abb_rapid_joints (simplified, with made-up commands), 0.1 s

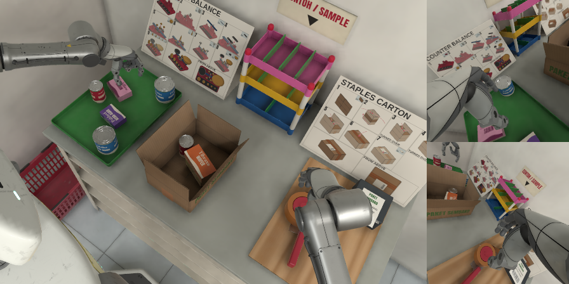R joints 31 63 -34 120 62 -62 14, 601 -277 1122, 0 0 -100, 78 63 0, 59, tips 12 13 134, 25 88 136, 7 89 136, -12 89 131. L joints 27 68 -44 94 71 -39 19, 633 440 990, -8 -19 -98, -98 20 4, 43, tips 12 -10 134, 16 -91 135, 7 -47 80, -11 -43 71. Torso joints 927. Base. Camera 123 -284 2024, 42 28 -86, 64 -76 6
T_ROB_R: MoveAbsJ [30.6,63.0,-33.7,120.3,61.9,-62.4,14.0], v10, fine, tool0;
T_ROB_R: g_MoveTo 59.2;
T_ROB_R: Set_thumb [12.5,13.3,134.1];
T_ROB_R: Set_index [24.6,88.4,135.6];
T_ROB_R: Set_middle [6.8,89.0,135.6];
T_ROB_R: Set_ring [-11.6,89.4,131.4];
T_ROB_L: MoveAbsJ [27.0,67.8,-44.2,93.8,70.7,-38.9,19.0], v10, fine, tool0;
T_ROB_L: g_MoveTo 42.6;
T_ROB_L: Set_thumb [11.9,-10.3,134.3];
T_ROB_L: Set_index [15.8,-90.9,135.2];
T_ROB_L: Set_middle [6.6,-47.2,80.0];
T_ROB_L: Set_ring [-11.0,-43.1,70.9];
Set_torso [927.1];
Set_base [0.0,0.0,0.0];

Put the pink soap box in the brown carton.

T_ROB_R: g_MoveTo 59.3;
T_ROB_R: Set_thumb [12.6,13.2,134.1];
T_ROB_R: Set_index [24.6,88.6,135.6];
T_ROB_R: Set_ring [-11.5,89.2,131.4];
T_ROB_L: MoveAbsJ [28.7,65.8,-43.6,80.3,85.6,-38.6,0.9], v600, fine, tool0;
T_ROB_L: g_MoveTo 42.2;
T_ROB_L: Set_thumb [11.9,-10.0,134.3];
T_ROB_L: Set_index [15.8,-91.1,135.2];
T_ROB_L: Set_middle [6.6,-47.1,79.8];
T_ROB_L: Set_ring [-11.0,-43.2,70.6];
Set_base [0.0,-0.1,0.0];
